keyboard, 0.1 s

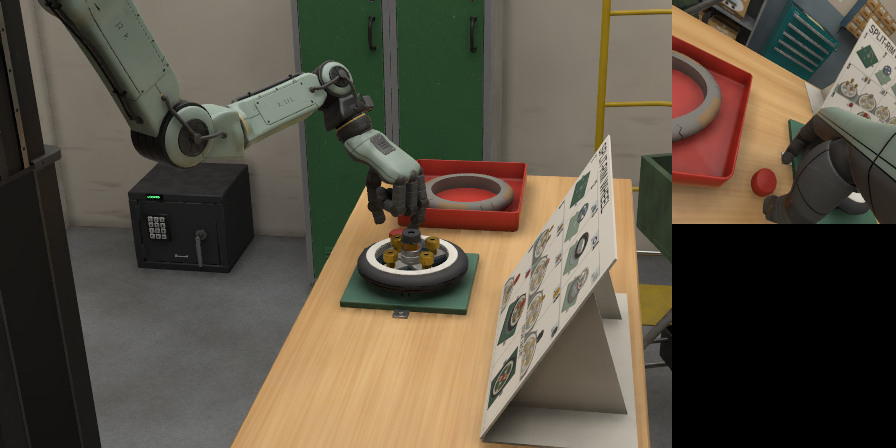R 71 758 1718, -1 100 0, 81 0 -59, 31, tips 19 22 149, 19 91 150, 8 52 89, -13 48 80. Camera 804, -2 41 91, 100 5 0

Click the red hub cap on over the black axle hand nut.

> d1 f9 w2 x1
